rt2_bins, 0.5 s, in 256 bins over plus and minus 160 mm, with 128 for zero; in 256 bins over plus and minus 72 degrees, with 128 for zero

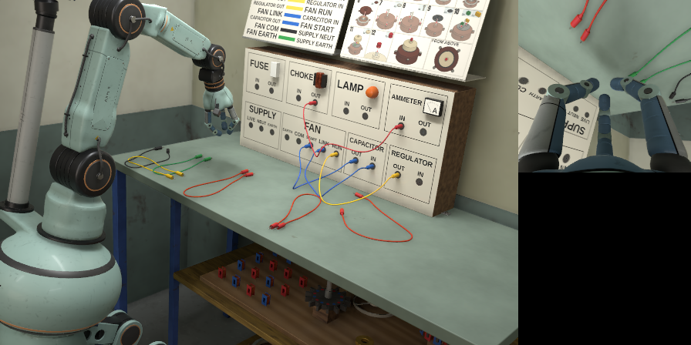R 484 69 134, 35 7 -93, -29 96 -4, 20, tips 0 -18 147, 16 9 147, -15 9 147. Base. Camera -693 -1259 630, 67 66 -34, 72 -69 7

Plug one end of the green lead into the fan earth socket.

0 118 190 105 106 138 202 219 128 128 128 128 128 128 128 128 128 128 128 128
